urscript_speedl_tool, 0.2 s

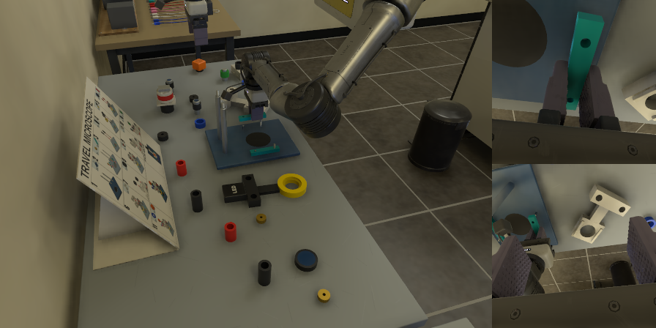R -149 398 1100, 0 100 0, -27 0 96, 94. L 27 629 1016, 0 100 1, -26 -1 97, 15. Base. Camera 694, 0 64 77, 100 1 0

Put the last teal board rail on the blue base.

speedl(in_tool([0.000, 0.000, 0.000, 0.00, 0.00, 0.00]), a=5) # right
rq_move(0) # right
speedl(in_tool([0.000, 0.001, 0.037, 0.04, 0.01, 0.00]), a=5) # left
rq_move(255) # left
set_base([0.000, 0.000, 0.00])
